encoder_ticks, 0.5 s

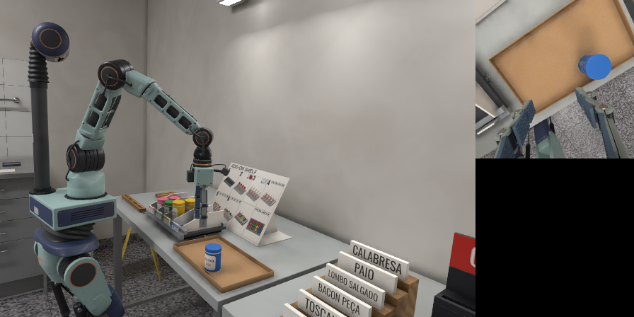R joints 88 28 32 105 -18 52 -18, 247 -418 1012, 0 0 -100, -50 -87 0, 74. Torso joints 407. Base. Camera -477 -1231 1382, 74 66 -14, 67 -74 5
3047,2371,2409,3247,1840,2636,1846,74,407,0,0,2048

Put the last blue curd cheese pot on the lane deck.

3074,2475,2366,3091,1816,2684,1750,74,407,0,0,2048
